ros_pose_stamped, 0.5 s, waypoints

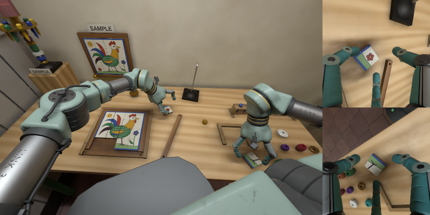R 173 -442 71, -40 -5 -92, 91 9 -40, 77, tips 0 -46 147, 40 23 147, -41 24 147. L 554 -241 60, 3 -54 -84, 5 -84 54, 77, tips 0 46 147, 40 -24 147, -41 -24 147. Base. Head -21 47. Camera 99 -32 570, 63 -24 -73, -36 -93 0
right_pose: {position: {x: 0.1728, y: -0.4418, z: 0.0706}, orientation: {x: -0.656, y: -0.727, z: 0.152, w: 0.134}}
right_gripper: {position: 0.0769}
right_thumb: {thumb_x: 0.0000, thumb_y: -0.0463, thumb_z: 0.1466}
right_index: {index_x: 0.0399, index_y: 0.0230, index_z: 0.1468}
right_middle: {middle_x: -0.0407, middle_y: 0.0236, middle_z: 0.1467}
left_pose: {position: {x: 0.5543, y: -0.2406, z: 0.0595}, orientation: {x: 0.959, y: 0.027, z: 0.009, w: 0.283}}
left_gripper: {position: 0.0774}
left_thumb: {thumb_x: 0.0000, thumb_y: 0.0463, thumb_z: 0.1466}
left_index: {index_x: 0.0404, index_y: -0.0236, index_z: 0.1468}
left_middle: {middle_x: -0.0408, middle_y: -0.0235, middle_z: 0.1469}
base: {forward: 0.0000, left: 0.0000, turn_left: 0.000}
head: {pan: -0.368, tilt: 0.820}

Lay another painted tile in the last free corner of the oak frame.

right_pose: {position: {x: 0.1514, y: -0.4745, z: 0.0554}, orientation: {x: -0.674, y: -0.709, z: 0.149, w: 0.144}}
right_gripper: {position: 0.0766}
right_thumb: {thumb_x: 0.0000, thumb_y: -0.0460, thumb_z: 0.1462}
right_index: {index_x: 0.0395, index_y: 0.0229, index_z: 0.1468}
right_middle: {middle_x: -0.0404, middle_y: 0.0235, middle_z: 0.1467}
left_pose: {position: {x: 0.5541, y: -0.2408, z: 0.0594}, orientation: {x: 0.959, y: 0.027, z: 0.009, w: 0.283}}
left_gripper: {position: 0.0769}
left_thumb: {thumb_x: 0.0000, thumb_y: 0.0457, thumb_z: 0.1464}
left_index: {index_x: 0.0394, index_y: -0.0227, index_z: 0.1468}
left_middle: {middle_x: -0.0403, middle_y: -0.0234, middle_z: 0.1471}
